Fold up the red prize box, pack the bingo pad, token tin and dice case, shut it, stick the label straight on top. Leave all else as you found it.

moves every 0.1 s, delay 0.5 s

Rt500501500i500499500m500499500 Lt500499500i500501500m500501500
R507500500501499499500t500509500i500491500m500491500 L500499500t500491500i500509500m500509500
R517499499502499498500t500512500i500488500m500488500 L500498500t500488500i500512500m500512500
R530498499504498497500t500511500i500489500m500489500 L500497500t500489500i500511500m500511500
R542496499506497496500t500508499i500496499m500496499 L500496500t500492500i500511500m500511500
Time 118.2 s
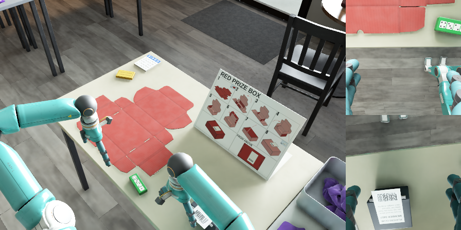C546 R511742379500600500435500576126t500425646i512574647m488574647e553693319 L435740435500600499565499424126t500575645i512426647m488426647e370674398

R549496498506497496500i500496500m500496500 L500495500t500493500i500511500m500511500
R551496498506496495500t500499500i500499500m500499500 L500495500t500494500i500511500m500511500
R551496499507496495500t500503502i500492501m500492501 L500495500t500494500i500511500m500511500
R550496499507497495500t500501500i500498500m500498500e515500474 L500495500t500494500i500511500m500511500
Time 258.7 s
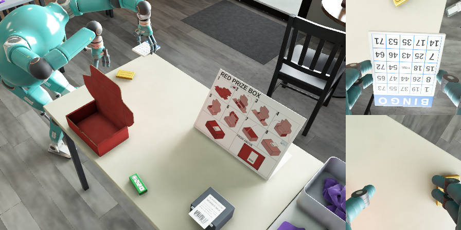C546 R415753575500600500524501597085t500448646i512550646m488551647e366709521 L465752626500600500427500568094t500558646i512447647m488448647e423712685

R514502515
R506500506
hold
hold
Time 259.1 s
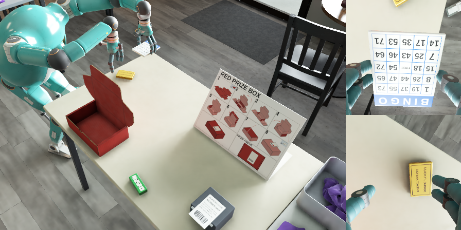C546 R431755591499600500523500597085t500448646i512550646m488551647e380710538 L465752626500600500427500568094t500558646i512447647m488448647e423711685

R499504499500499500500
R500523499
R500541499e501518494
R500543500
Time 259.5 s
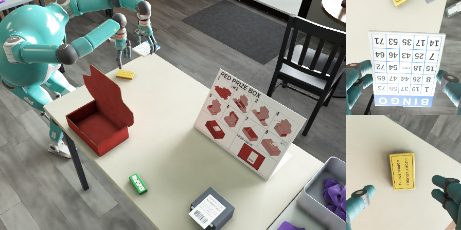C546 R438756598500600500523500597085t500448646i512550646m488551647e385710548 L465752626500600500427500568094t500558646i512447647m488448647e423711685

R500533500
R499524500
R500517500
R500509500
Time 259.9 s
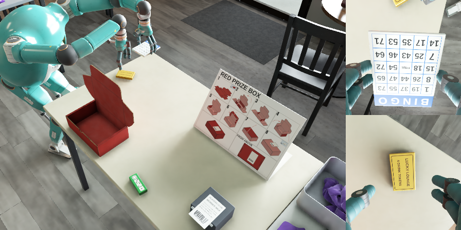C546 R438758598500600500522500598085t500448646i512550646m488551647e385713547 L465752626500600500427500568094t500558646i512447647m488448647e423711685

hold
hold
R500500500
R500502500
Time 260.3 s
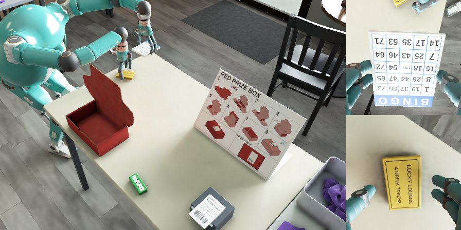C546 R437775598500600500522500598085t500448646i512550646m488551647e386720545 L465752626500600500427500568094t500558646i512447647m488448647e423711685

R500505500
R500500500
hold
Ri500501500
hold
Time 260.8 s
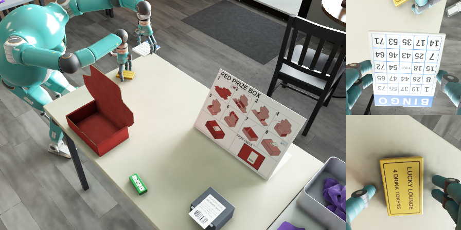C546 R437778598500600500522500598085t500448646i512550646m488551647e386721545 L465752626500600500427500568094t500558646i512447647m488448647e423711685

hold
hold
Rt500502500i500498500m500498500
Rt500510500i500489500m500490500
